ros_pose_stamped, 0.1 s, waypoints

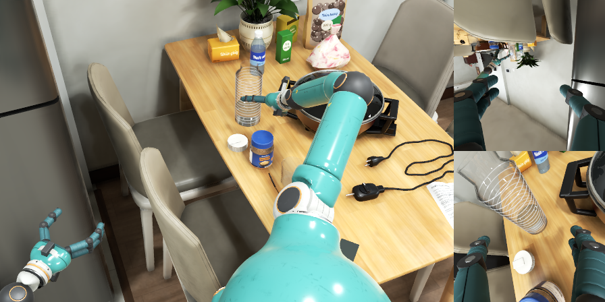R 356 -816 902, 59 -49 -64, -81 -43 -41, 126, tips 0 -75 146, 12 74 147, -12 74 147. L 583 -103 985, 5 -100 -6, 99 4 13, 101, tips 0 59 145, 12 -59 147, -12 -59 147. Camera -60 474 1955, 29 -67 -68, -92 -39 0
right_pose: {position: {x: 0.3565, y: -0.8164, z: 0.9023}, orientation: {x: 0.732, y: -0.535, z: 0.421, w: 0.026}}
right_gripper: {position: 0.1261}
right_thumb: {thumb_x: 0.0000, thumb_y: -0.0750, thumb_z: 0.1459}
right_index: {index_x: 0.0115, index_y: 0.0741, index_z: 0.1468}
right_middle: {middle_x: -0.0115, middle_y: 0.0740, middle_z: 0.1470}
left_pose: {position: {x: 0.5827, y: -0.1027, z: 0.9850}, orientation: {x: 0.536, y: 0.494, z: -0.437, w: 0.527}}
left_gripper: {position: 0.1008}
left_thumb: {thumb_x: 0.0000, thumb_y: 0.0594, thumb_z: 0.1454}
left_index: {index_x: 0.0115, index_y: -0.0585, index_z: 0.1466}
left_middle: {middle_x: -0.0115, middle_y: -0.0586, middle_z: 0.1467}

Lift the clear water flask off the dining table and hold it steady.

right_pose: {position: {x: 0.3772, y: -0.8265, z: 0.9071}, orientation: {x: 0.727, y: -0.448, z: 0.491, w: 0.172}}
right_thumb: {thumb_x: 0.0000, thumb_y: -0.0744, thumb_z: 0.1460}
right_index: {index_x: 0.0115, index_y: 0.0733, index_z: 0.1470}
right_middle: {middle_x: -0.0115, middle_y: 0.0732, middle_z: 0.1472}
left_pose: {position: {x: 0.5828, y: -0.1034, z: 0.9848}, orientation: {x: 0.538, y: 0.493, z: -0.437, w: 0.526}}
left_gripper: {position: 0.1018}
left_thumb: {thumb_x: 0.0000, thumb_y: 0.0597, thumb_z: 0.1456}
left_index: {index_x: 0.0115, index_y: -0.0593, index_z: 0.1467}
left_middle: {middle_x: -0.0115, middle_y: -0.0589, middle_z: 0.1467}
